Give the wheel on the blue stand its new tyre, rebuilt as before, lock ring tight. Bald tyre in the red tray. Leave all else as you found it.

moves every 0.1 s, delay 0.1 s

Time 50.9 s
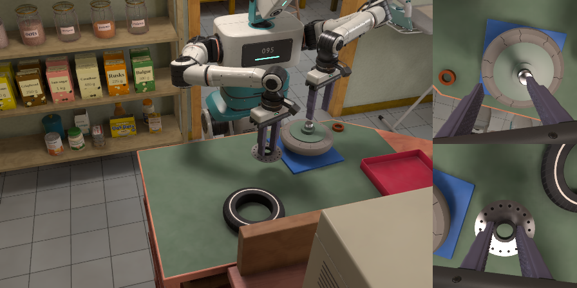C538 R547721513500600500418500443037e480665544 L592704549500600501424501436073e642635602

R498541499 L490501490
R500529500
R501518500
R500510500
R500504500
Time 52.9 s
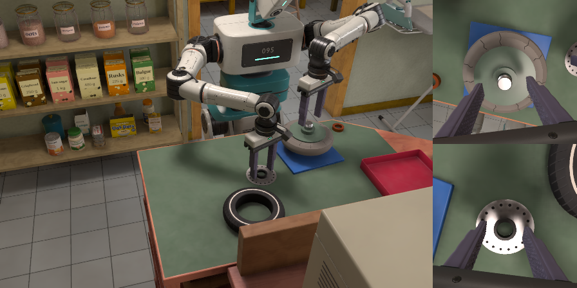C538 R547734512504600502418504443061e477670544 L588708546500600500424500436073e640637599

R510465509511500486489 L500519500
R515468513511500485500 L500518500
R521476519511500485500 L500513500500500500460
R528485526511500485500 L500506500500500500460
R532493530511500484500 L500501500500500500460
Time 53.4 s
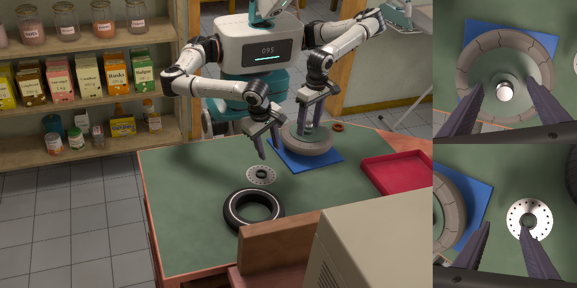C538 R555717519530593521423536447050e473672545 L588717546500600500424500435073e641640598

R532500531511500484500
R526508524510500486500e493519500 L500500500500500500460
R515515514508500489500 L500500500500500500490
R506516506505500493500 L500500500500500500490
R502513502502500496500 L500500500500500500490
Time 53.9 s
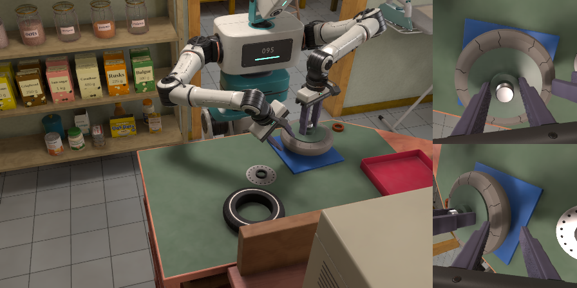C538 R568721532551578536436563456050e470681546 L588717546500600500424500435047e641640598

R501510500501500499500
R500509499
R500510499
R500510500
hold
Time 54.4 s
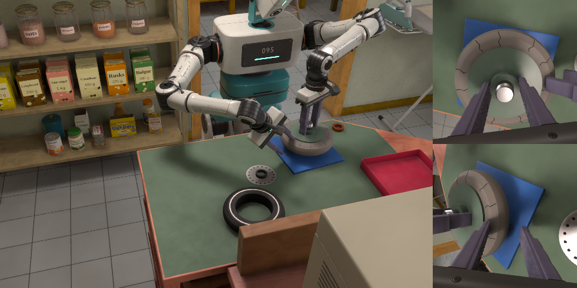C538 R568723532554575537439566457051e469683546 L588717546501600500424501435047e641640598

hold
hold
hold
L500500500500516501500
L500500500500531501500
L501501500500537501500
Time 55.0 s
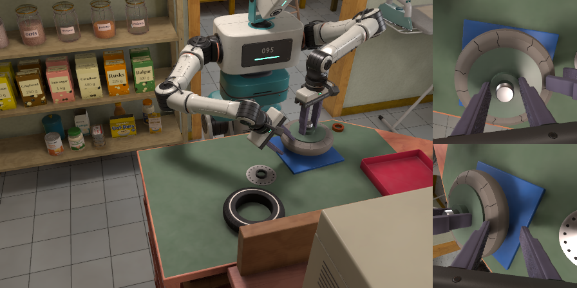C538 R568723532555575538439566457051e469684546 L588717546501600500415501448047e641642597

L501500500500537501500
L501499500500531501500e503503500
L501498500500524500500
L501497500500521500500
L501496500500520500500
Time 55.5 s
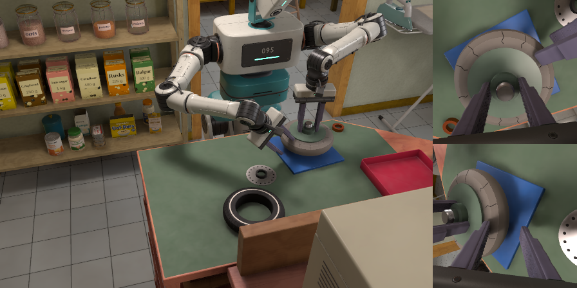C538 R568724532554575538439566457051e469684546 L588716545500600500400500501047e643644596

L500495500500520500500
L501494500500520500500
L501494500500520500500
L501494501500519500500
L500494500500519500500
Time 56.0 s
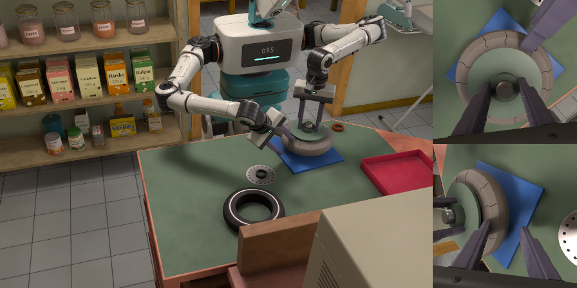C538 R568724532554575538439566457051e469684546 L588715545500600500408500538047e644646596

L500494501500520500500
L501494500500520501500
L501494501500520501500
L501494500500519500500
L501495500500519499500
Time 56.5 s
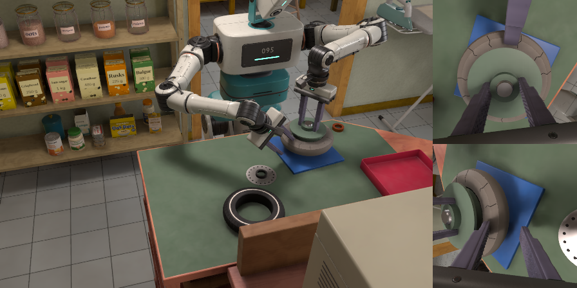C538 R568724532554575538439566457051e469684546 L588712545499600499428500569047e644647596

L501495501501519500500
L501496501501518500500
L501497501500511500500
hold
hold
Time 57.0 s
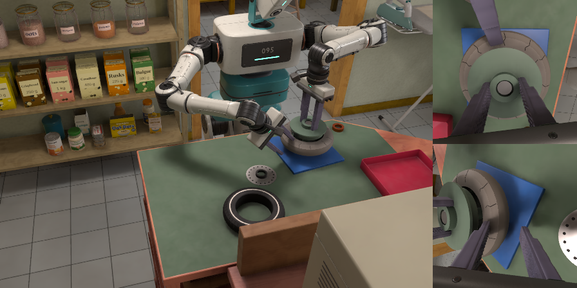C538 R568724532554575538439566457051e469684546 L588711545500600499450501587047e644648595

L501488501
R501506500 L501476501
R501497500 L504471501e496485506
R501487500497499502500 L510473500
R500485500493494501500 L523480502
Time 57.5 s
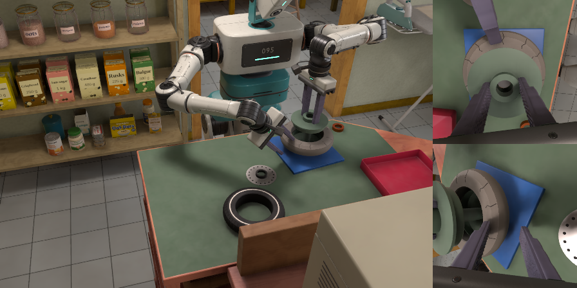C538 R569722532553576537438565456050e470682546 L589702546500600500450500587047e644643598

R500490501490488501460 L537489504
R501494501489486500460 L548498505
R500495501489486499460 L553504505
R500495501489486498500 L554505506
R500496501489486498469 L554506507
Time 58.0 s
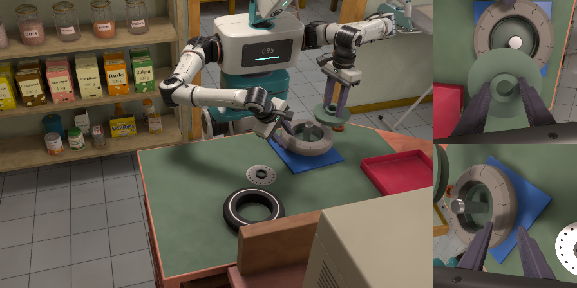C538 R568717532546582534451555432021e473678545 L613699548499600499450500587047e659647608

R501495501489486497500 L552512507e524510523
R501495501489486496500 L550519506e521512521
R501495501489486495500 L541529504e519517518
R501494501490487495500 L531540503e516520513
R502494501490487494500 L519548502e512521508
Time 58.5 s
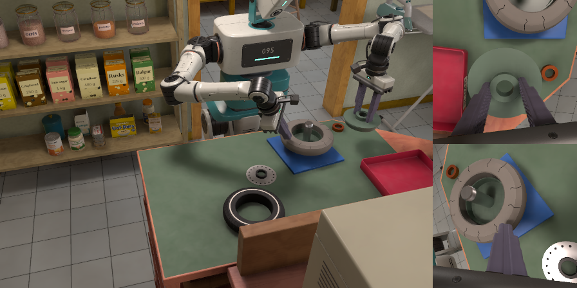C538 R569715533544586528473542413000e474677545 L637708551499600500450500587047e669653618

R502494501490487493500 L509549501e508520504
R502494501491487492500 L503541501e505515502
R503493502492487491500 L500529501
R503493503492487491500 L499518500
R503493502493487490500 L500510500
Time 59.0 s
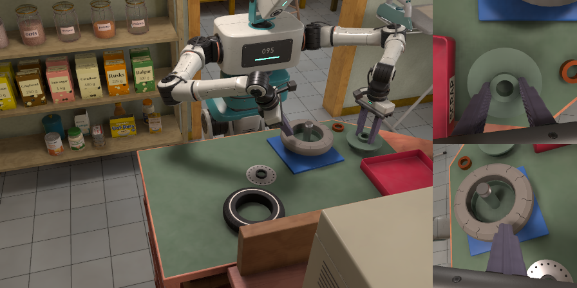C538 R570711534549584524501527404000e471678545 L643731552500600500450500587047e673663620

R503492502494487490500 L500504500
R503492503494487489500
R503492503495487488500
R503491503496487488500
R504491504497487488500
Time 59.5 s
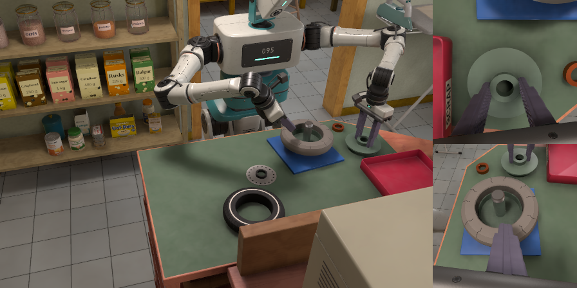C538 R572706535560575528532510406000e468683546 L643734551500600500450500587047e673664620

R504492505499488488500
R503493504500490490500
R502494502500493493500
R501497502500497496500
hold
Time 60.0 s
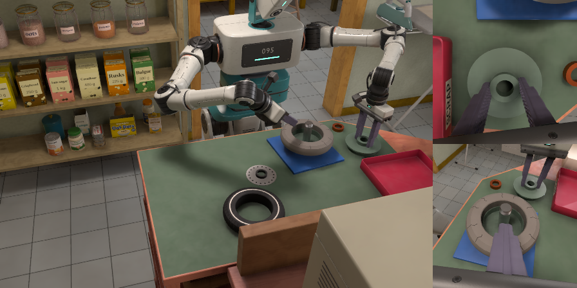C538 R574702537567564538550500413000e469688546 L643734551500600500450500587047e673664620

R500500500500500500500
hold
L499502500500500500526
hold
hold
hold
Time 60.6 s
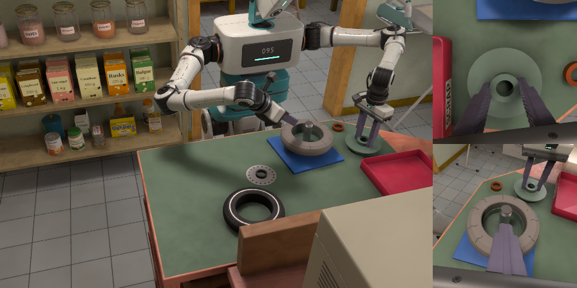C538 R574702537567564538550500413000e469688546 L643734551500600500450500587047e673664620

hold
hold
L500499500
L500487500499500501500
L498472499498500503500
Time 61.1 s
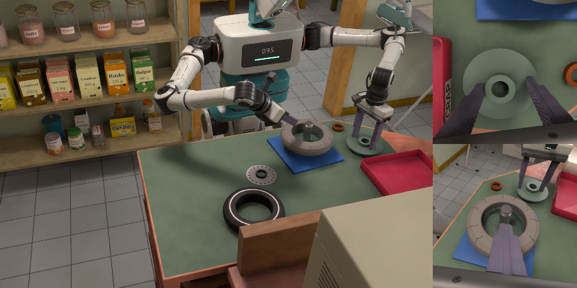C538 R574702537567564538550500413000e468688546 L642733551500600500450500587073e673664620

L493459499497500505500
L487452498497500506500
L476454497497500507500
L464461496496500507500
L455472495496500507500e491486492
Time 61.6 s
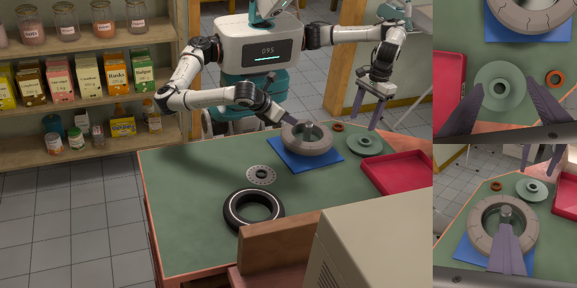C538 R574702537567564538550500413000e469688546 L634710550489599494450500587073e673658622

L449483494496500507500
L446493494497500506500
L445499494497500506500
L445501494497500506500
L447502494497500506500e485496482
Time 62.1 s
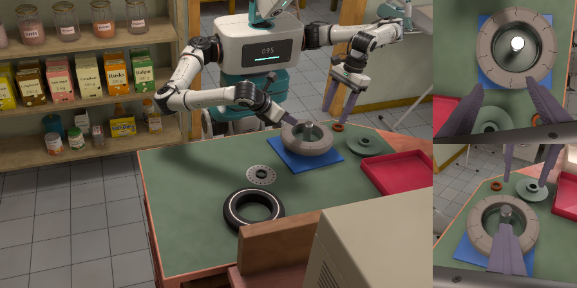C538 R574702537567564538550500413000e469688546 L602704547477596487450500587073e665653612

L456502495497500505500
L468501497498500503500
R500500500 L484501498499500502500
L496500499
L500500500
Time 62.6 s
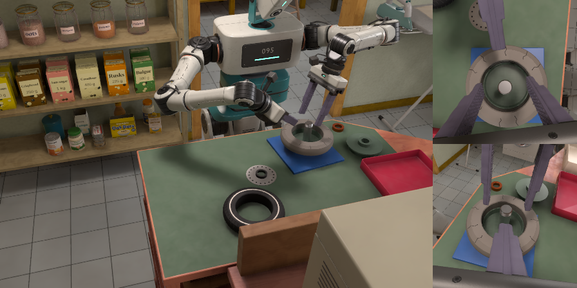C538 R574702537567564538550500413000e468688546 L588705545472595484450500586073e660652607

hold
L501501501
L508506504
L513513507
L508518504
R502500501 L499521500
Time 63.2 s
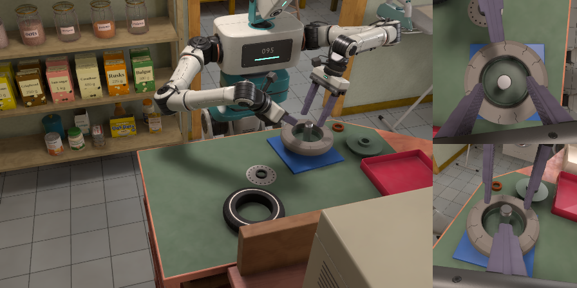C538 R574702537567564538550500413000e468688546 L591708547472595484450500586073e663654609

R510500505 L495522497
R519500511 L494522497
R526500515 L494521497
R528501516e516497496 L494518497499500500533
R525505515e514498497 L497511498
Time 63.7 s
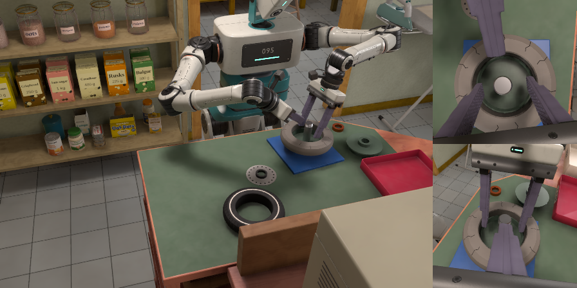C538 R583703542567564539550500413000e475687545 L588720546472595484450500587073e663659606

R520508512 L500505499500500500500
R512510507
R504509502
R500506500 L499500500
hold
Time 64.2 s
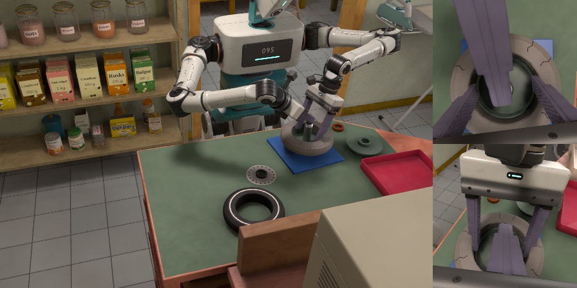C538 R590706546567564538550500413000e478688544 L588723545472595484450500587091e663660606

hold
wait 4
R499506499
R499511499 L499499500
R499515500 L499495500
R498519500 L499490500
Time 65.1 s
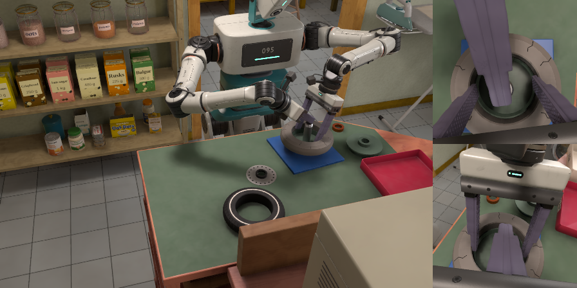C538 R590706546568562538550499413000e478689545 L588723545472595484450500586092e663660606

R498520500 L499485500
L499482499
L500481499
L500481499
L500482499e499490504
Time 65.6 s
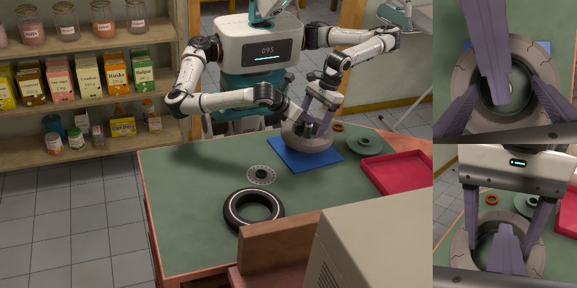C538 R591706546570561538550498413000e477690545 L588717546473595484450500586092e662657606

L501487498
L500492498
hold
hold
hold
hold
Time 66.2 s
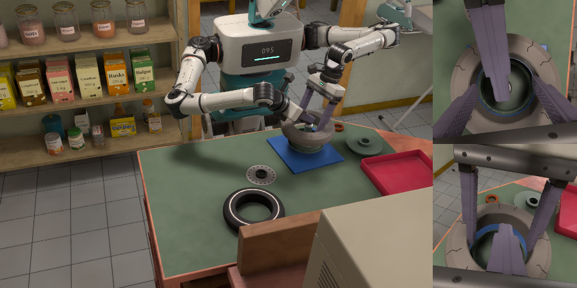C538 R590706546570561538550498413000e477691545 L588713546472595484450500587092e662655607

L501499499
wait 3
R498506500
R495493498
R482485489
R466482481
R456490475
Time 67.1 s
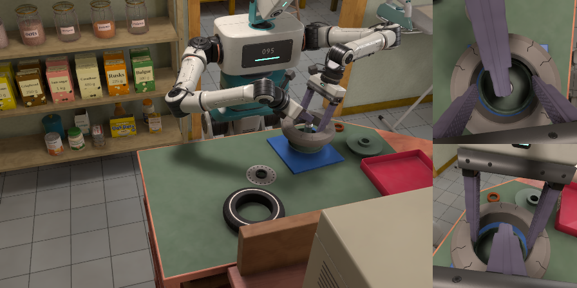C538 R587704544567563539550500413000e476688544 L588713545472595484450500587092e662655607

R455496472500500500540
R462499471500504501540
R470499470499508503540 L500497500
R479500469498512504540 L501487500500495500500
R486501469498516505540 L501476499500489500500
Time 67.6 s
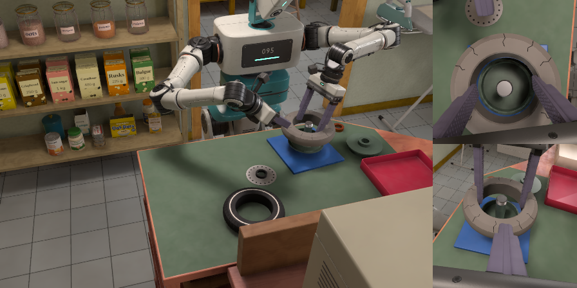C538 R564700527569565532542500409006e463685548 L588712545472595484449500586092e661654607

R489501469498518506540 L503469498500486500500
R489501469498518506533e491487503 L506468496500484500500
R489501468499518505500 L514474492500483500500
R489500468499519505500 L522481488499484500500
R489501469499519506500 L534491482500484500500
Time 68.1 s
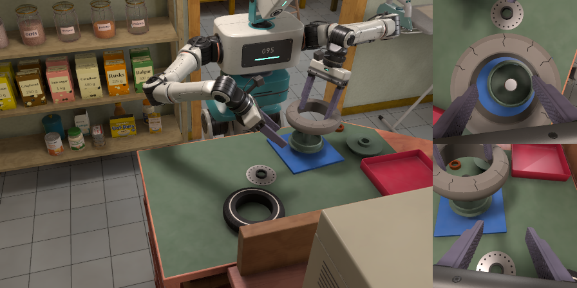C538 R558701510568573507510501400071e458680550 L592697542479595476426500568092e660646610

R489500469500518506500 L543498477500484500500
R488501468500518506500 L547503476500484500500
R488501469500518505500 L546503476499484500500
R488500470501518505500 L546502476499484500500e503502503
R487500470501518505500 L546501476499485500500e501501501
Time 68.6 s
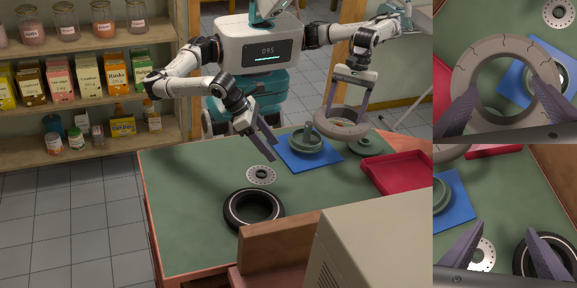C538 R551701492558580485475500403071e461675549 L616697530487595471409500542092e663648612

R487501471501518506500 L546502476499485500500
R488502473502518505500 L545503476500484500500
R489505475503518505500 L545502476500484499500
R489507477503518505500 L546502477499484499500
R490509479502518505500 L545503477499484499500
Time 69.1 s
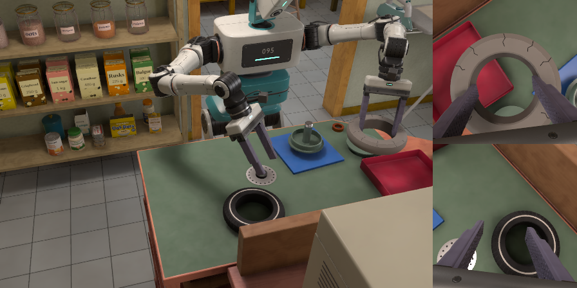C538 R545702478544585473446501416071e466671547 L639699517495595469401500516092e662650610

R490511481503518504500 L544505478499483499500
R491513484503518504500 L538510480499483500500
R491516486504518504500 L534516483499483500500
R493518489504518503500 L528524485500483499500
R494520491504518503500 L522531489500484499500
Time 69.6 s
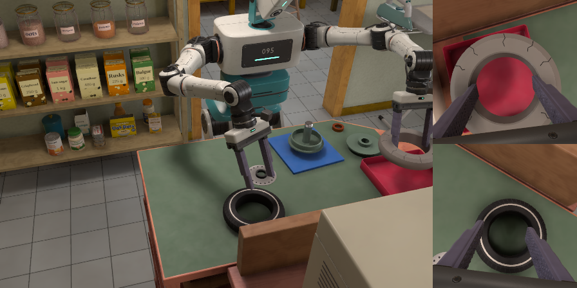C538 R539710468524591466419501442071e476669545 L664706505506595468402500480092e655656599

R495523493504517503500 L512531493499487499500
R496524496504517503500 L505524498499490499500
R496520498504514502500 L501512500
R497516500503510501500 L500501500500499500500
R499509501501505500500
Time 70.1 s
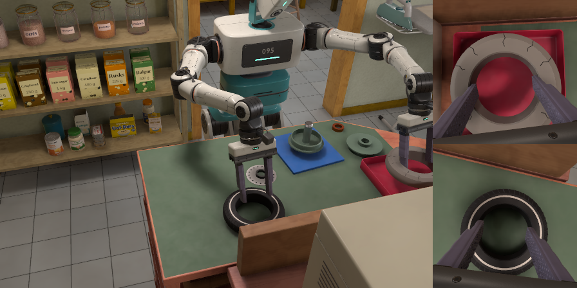C538 R537722465510594469405500469071e483672543 L669719503513595470407500462092e654661597

R500502500500502500500
hold
hold
hold
hold
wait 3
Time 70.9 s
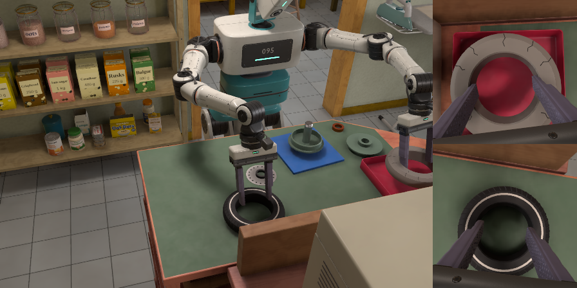C538 R537723465509595469404500472071e484672543 L669719503512595470407500462092e654661597

R500500501
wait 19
R499500501 L500501500
R498505505 L500512500
R497511507 L499524501
R498515504 L499527501
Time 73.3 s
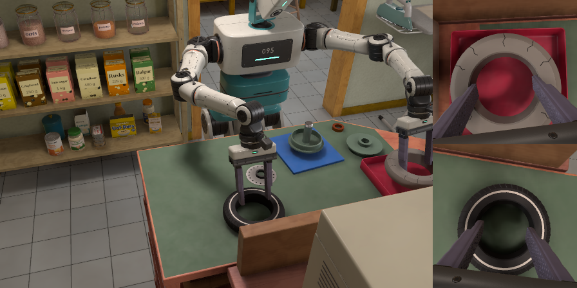C538 R537726467509595469404500472071e481673543 L669725503512595470407500463092e655664598

R500516499 L499522500
R501515496 L500514500
R501513496500500500534 L500508501499500500490
R500509498 L500502501499500500490
R500504499 L500501501500500500490
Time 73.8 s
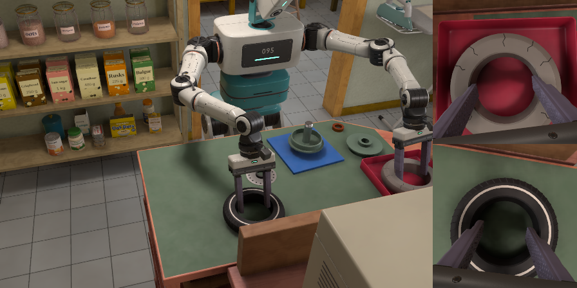C538 R537733466509595469404500472071e482676543 L669732503512594469407500463092e657667598

L498501500501500500490
R500500500 L499500500500500500490
R501500500 L500500500500500500500
hold
hold
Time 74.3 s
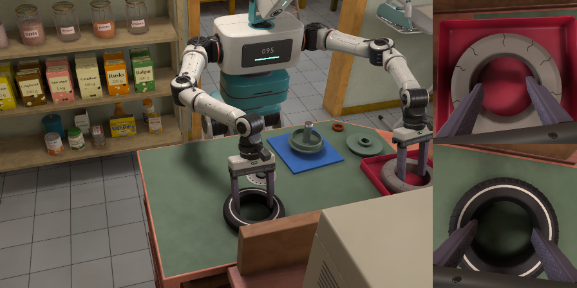C538 R537733466509595469404500472092e482677543 L669732503512595470407500462072e657667598

hold
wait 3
R501498500500499500500 L500498500
R501486500500498500500 L500488500
R501471501500497500500 L499476501
R502453501499496499500 L497468507501497500500
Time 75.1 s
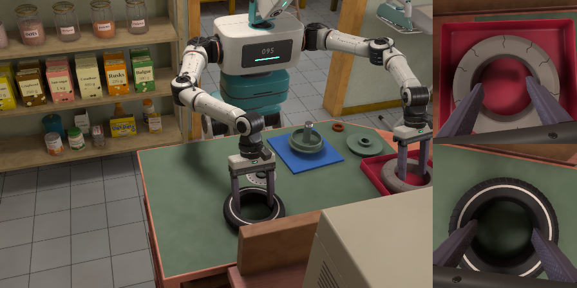C538 R537728465509595469405500470093e482674543 L668727503512595470407500462072e656665598

R503446505500495500500 L494468514502494501500e500478506
R507445511500494500500 L490479521503490502500
R513449519499494500500 L488492527504485502500
R518458528499494500500 L487499530505483503500
R523468536499493500500 L486500531505484503500
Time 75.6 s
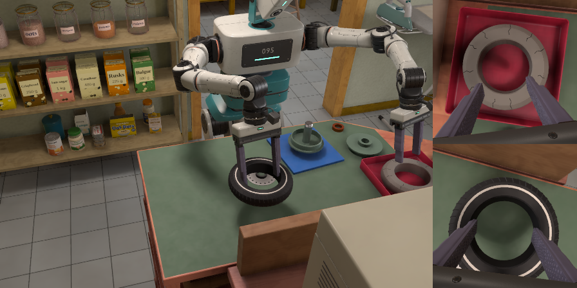C538 R542702474513595471409500459093e484662545 L663718514515597479418500443072e659656604

R527480541500494500500 L485501532505484504500
R529489544500495500500 L484501531504483504500
R529496546500495499500 L484501531504483504500
R529498547500495499500 L484501531504484505500
R529500547500495500500 L484501531504484505500
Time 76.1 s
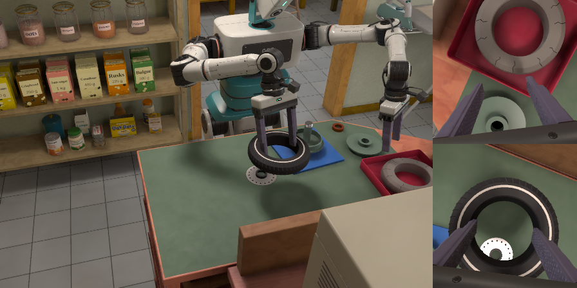C538 R558697498516595472413500450093e483660545 L654719532512599490439500421072e664653611

R530500546500495500500 L484500530504483505500
R530500546501495500500 L484501530503483505500
R529499546501494499500e515493501 L484502529503484505500
R529499547500494499500 L486504526503484505500
R529499546500495500500 L488507521502484505500e507499512
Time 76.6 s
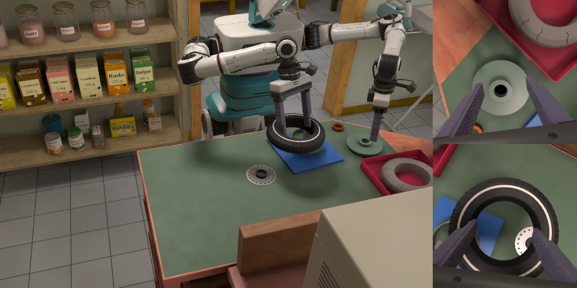C538 R574698523519595473419500442093e490658545 L646720547505600498467500406072e669652619

R530499546500495500500 L491510514501487505500
R528499544500495500500 L495511508501491504500
R523500537500496500500 L498508504501495502500
R517499526500497499500
R508498514
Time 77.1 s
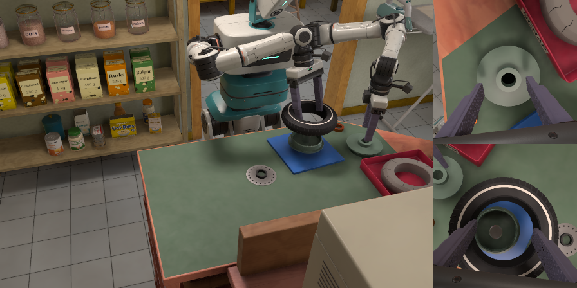C538 R588699544521595475423500436093e503655547 L643724552500600500482500402072e671653621

hold
R500498500
hold
L500500500
R499498500500500500500
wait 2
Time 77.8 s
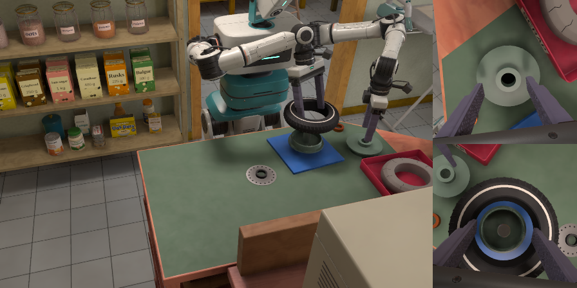C538 R589699545521595475424500435093e504655547 L643724551500600500482500402072e671653621

R500497501
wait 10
R500509501
R499520502
R499527501
R499528500
